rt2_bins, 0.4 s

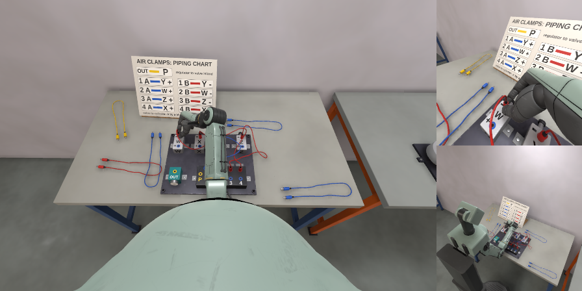R 664 180 80, -17 48 -86, 94 33 0, 0, tips 20 43 148, 21 69 151, 8 54 76, -13 52 67. Base. Head 0 56. Camera 101 0 811, 56 0 -83, 0 -100 0

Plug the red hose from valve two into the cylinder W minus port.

0 128 128 124 128 128 128 255 128 128 128 128 128 128 128 128 128 128 128 128 128 128 128 128 128
